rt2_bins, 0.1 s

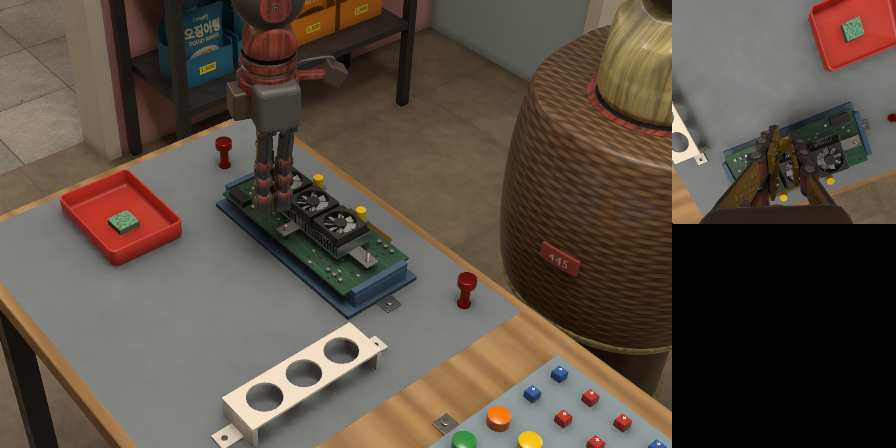R 486 -268 115, 1 0 -100, -43 -90 0, 12. Camera 1139 458 885, -56 -52 -64, -70 71 3

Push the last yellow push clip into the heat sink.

0 126 128 119 128 128 128 254
